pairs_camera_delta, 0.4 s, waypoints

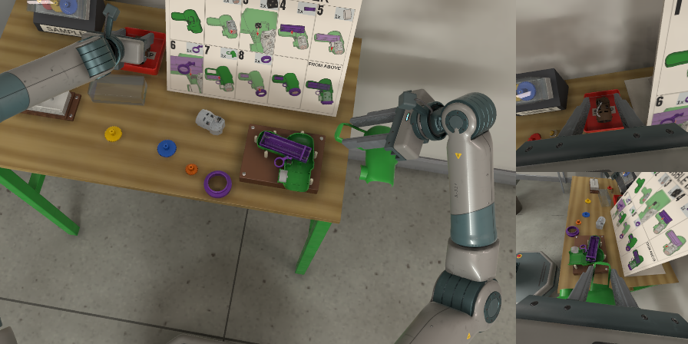R 199 -82 1094, -61 5 79, 37 -87 33, 41. L -293 -325 1262, 12 -40 91, 98 17 -5, 58. Base. Camera 1150, 1 -35 -94

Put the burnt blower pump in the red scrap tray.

R: position x=+0 y=+0 z=+0 grip=-10 | L: position x=+20 y=+42 z=-59 rotation rx=-0.6 ry=+6.9 rz=+18.6 | base forward=+0 left=+0 turn_left=+0.0
